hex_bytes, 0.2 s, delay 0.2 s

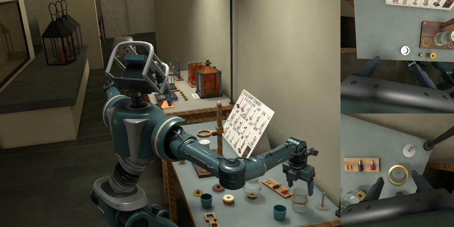R 462 799 1212, 20 97 17, 64 0 -77, 76. L -44 629 1890, 25 97 0, 0 0 -100, 92. Base. Camera 897, -2 35 94, 100 7 0

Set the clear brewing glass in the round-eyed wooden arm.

7F58008478008008004EC8008008008008008002A1800800800
